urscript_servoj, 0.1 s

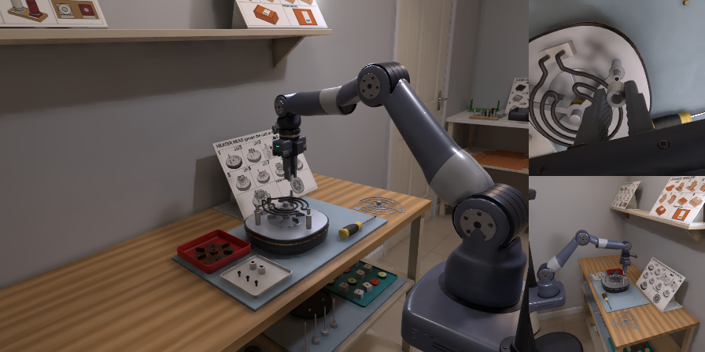R joints 7 51 46 0 82 -6, 653 -74 188, 0 0 -100, -2 -100 0, 19. Torso joints 539. Base. Camera -108 803 571, 67 -67 -31, -72 -69 -5
servoj([0.1238, 0.8970, 0.8009, -0.0016, 1.4388, -0.0998])
rq_move(212)
set_torso([0.539])
set_base([0.000, 0.000, 0.0000])

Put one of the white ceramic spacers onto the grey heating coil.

servoj([0.1241, 0.8957, 0.8140, -0.0016, 1.4272, -0.1001])
rq_move(255)
